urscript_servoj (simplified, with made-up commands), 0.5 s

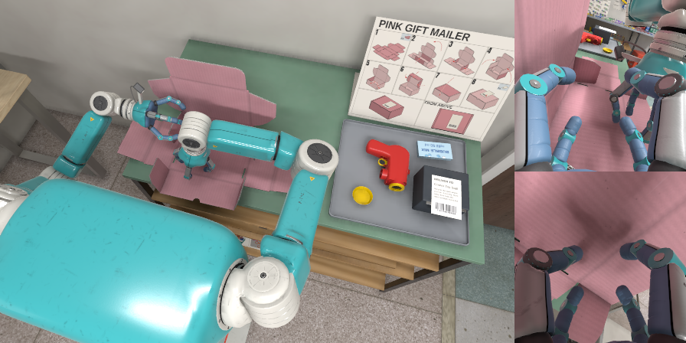R joints 76 23 -66 108 -105 86 98, 350 35 870, 2 22 -97, -100 1 -2, 54, tips 0 -33 123, 35 0 123, 0 35 123, -36 0 123. L joints 24 27 -9 107 -76 68 -85, 432 99 949, 6 -99 -11, -49 -12 86, 68, tips 0 41 123, 41 0 123, 0 -40 123, -41 0 123. Torso joints 383. Base. Camera -16 -289 1723, 42 15 -90, 29 -96 -2
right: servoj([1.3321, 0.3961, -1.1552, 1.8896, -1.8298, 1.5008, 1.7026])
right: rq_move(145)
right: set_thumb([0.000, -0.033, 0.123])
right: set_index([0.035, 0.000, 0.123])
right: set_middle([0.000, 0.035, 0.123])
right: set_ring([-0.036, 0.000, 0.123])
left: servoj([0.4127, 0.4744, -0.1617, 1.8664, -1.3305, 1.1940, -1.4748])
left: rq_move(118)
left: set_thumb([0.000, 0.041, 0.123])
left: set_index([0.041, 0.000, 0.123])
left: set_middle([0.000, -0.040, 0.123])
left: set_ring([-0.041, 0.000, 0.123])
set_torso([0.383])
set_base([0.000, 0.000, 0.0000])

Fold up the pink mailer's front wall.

right: servoj([0.9105, 0.4898, -1.2036, 2.4229, -2.4758, 1.2405, 2.1324])
right: rq_move(186)
right: set_thumb([0.000, -0.027, 0.122])
right: set_index([0.026, 0.000, 0.122])
right: set_middle([0.000, 0.025, 0.122])
right: set_ring([-0.026, 0.000, 0.121])
left: servoj([0.3992, 0.4609, -0.1636, 1.8339, -1.3170, 1.2022, -1.4914])
left: rq_move(76)
left: set_index([0.042, 0.000, 0.123])
left: set_middle([0.000, -0.060, 0.120])
left: set_ring([-0.042, 0.000, 0.123])
set_base([0.000, 0.000, -0.0001])
